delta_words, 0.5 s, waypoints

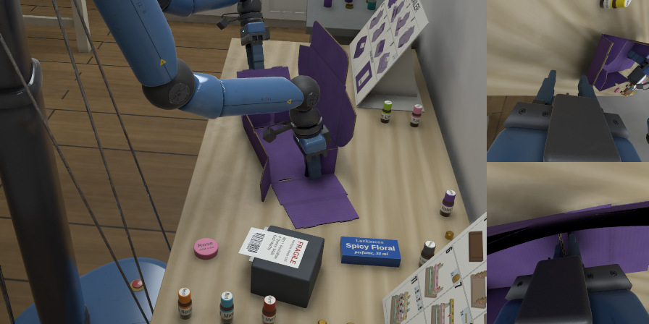R 184 833 1126, 20 98 6, 26 0 -97, 6. L 53 759 1511, 14 85 -51, 22 -53 -82, 45. Base. Camera 851, 1 58 81, 100 -2 0

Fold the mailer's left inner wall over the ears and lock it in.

R down 6 tipaway 0 close 6 L right 35 up 23 near 88 tipnear 3 tipright 1 open 26 B500500500
